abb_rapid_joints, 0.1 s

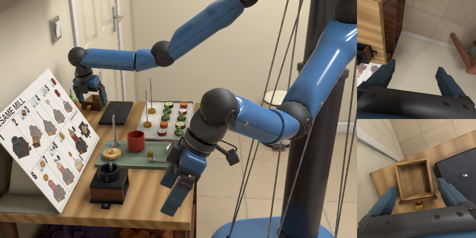R joints 37 46 49 -19 -100 -78, 505 -627 894, -27 -21 -94, -62 78 0, 94. L joints 9 45 76 17 -98 -38, 739 262 1048, 41 -22 -88, 55 83 5, 94. Torso joints 675. Base. Camera 1151 876 1592, -52 -73 -44, -81 59 -1
T_ROB_R: MoveAbsJ [37.0,46.1,48.7,-19.4,-99.6,-77.9], vmax, fine, tool0;
T_ROB_R: g_MoveTo 94.0;
T_ROB_L: MoveAbsJ [9.5,45.5,76.1,16.5,-98.4,-37.7], vmax, fine, tool0;
T_ROB_L: g_MoveTo 94.0;
Set_torso [675.2];
Set_base [0.0,0.0,0.0];

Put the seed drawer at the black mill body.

T_ROB_R: MoveAbsJ [37.1,46.1,48.7,-19.4,-99.4,-78.0], vmax, fine, tool0;
T_ROB_R: g_MoveTo 54.0;
Set_base [-0.1,0.0,0.0];
